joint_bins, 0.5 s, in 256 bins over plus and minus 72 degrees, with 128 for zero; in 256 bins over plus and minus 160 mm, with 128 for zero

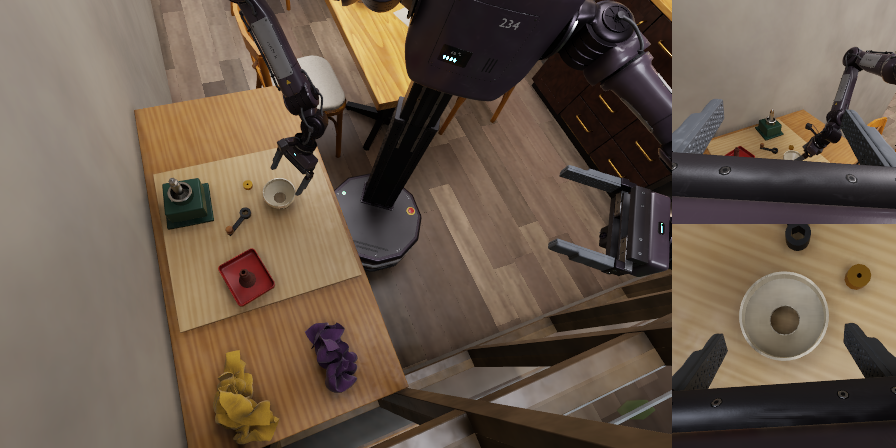R joints 46 83 -115 121 6 -54 -61, 301 -373 928, 42 -27 -86, -55 -84 0, 110. L joints 74 52 -46 83 -64 60 -122, 529 119 1463, -12 -99 -7, -99 12 7, 110. Torso joints 929. Base. Camera 818 -190 1852, -41 0 -91, -24 97 11

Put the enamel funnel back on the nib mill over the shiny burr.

131 113 122 107 127 135 137 253 128 128 128 128 128 128 128 255 129 128 128 128
